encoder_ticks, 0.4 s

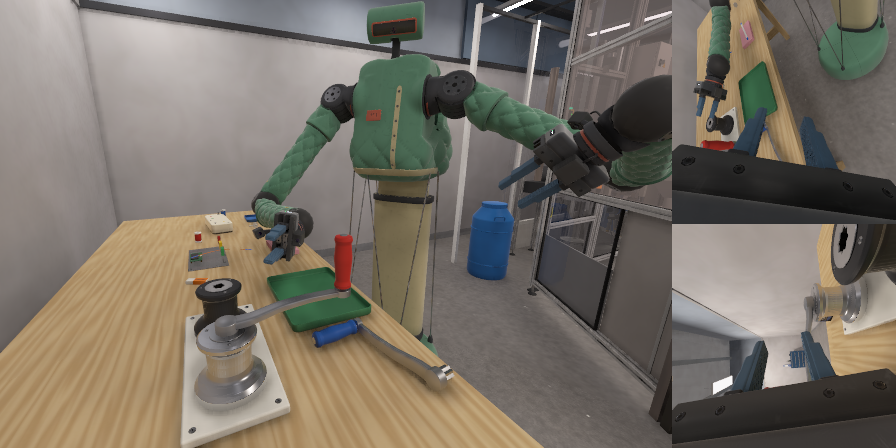R joints 31 25 -56 101 -40 -35 -21, 849 31 186, 93 36 -1, 4 -13 -99, 42. L joints 24 61 -15 99 116 -102 39, 646 464 311, -25 -73 -64, -29 69 -67, 42. Torso joints 825. Camera 1308 455 394, -84 -49 -25, -50 87 0
2401,2336,1409,3197,1596,1648,1809,42,2316,2741,1880,3177,3371,891,2486,42,825

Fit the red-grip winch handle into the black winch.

2402,2220,1433,3110,1656,1587,1858,42,2392,2747,1768,3195,3270,881,2349,42,826
